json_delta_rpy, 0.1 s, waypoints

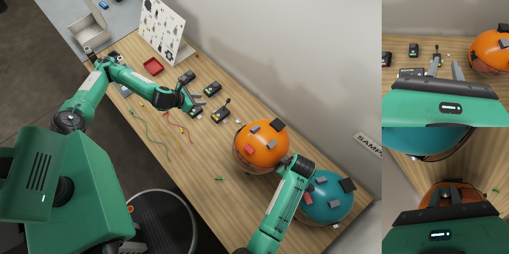R 753 -144 159, 12 28 -95, -96 -22 -19, 25. L 575 249 300, 76 0 -65, 0 -100 0, 33. Base. Camera 367 -309 1205, 11 45 -89, 89 -44 -12

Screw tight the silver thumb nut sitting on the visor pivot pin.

{"right": {"position": {"x": 0.0, "y": 0.0, "z": -2.0}, "rotation": {"roll": -3.0, "pitch": 10.2, "yaw": -0.8}, "grip": 0.19}, "left": {"position": {"x": 0.5, "y": -0.5, "z": 0.1}, "rotation": {"roll": 0.1, "pitch": 0.0, "yaw": 0.0}}}
